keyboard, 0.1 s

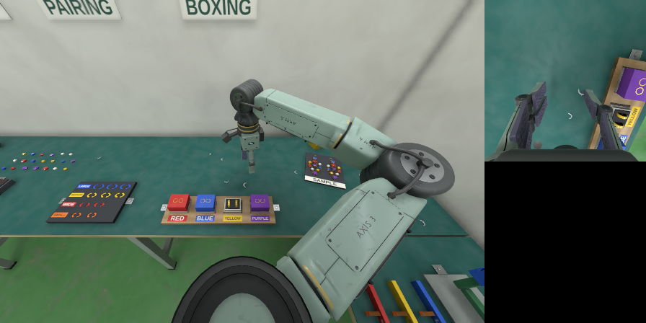R 27 424 421, 6 100 0, 16 -1 -99, 61. Base. Head 0 45. Camera 506, 0 71 71, 100 0 0

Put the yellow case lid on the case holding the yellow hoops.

> d23 w14 q1
